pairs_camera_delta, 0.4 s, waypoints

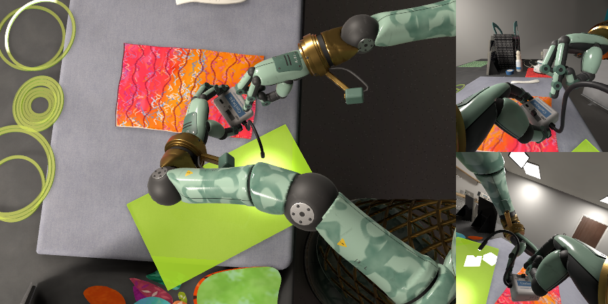R 34 -74 830, -44 56 70, -88 -11 -46, 0, tips 18 37 68, 14 42 105, 5 37 62. L 4 -69 880, 65 -13 75, 33 94 -13, 56, tips 15 -9 104, 17 -80 106, 3 -76 105. Camera 1803, 2 -19 -98

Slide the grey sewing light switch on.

R: position x=+47 y=-4 z=-45 rotation rx=+0.0 ry=+0.3 rz=-0.1 thumb thumb_x=+0 thumb_y=+0 thumb_z=+0 index index_x=+0 index_y=-2 index_z=+0 middle middle_x=+0 middle_y=+0 middle_z=+1 | L: position x=-44 y=-27 z=+6 rotation rx=+0.2 ry=-3.3 rz=-16.3 grip=-15 thumb thumb_x=+0 thumb_y=-25 thumb_z=-5 index index_x=+1 index_y=+14 index_z=+1 middle middle_x=+0 middle_y=+15 middle_z=-2
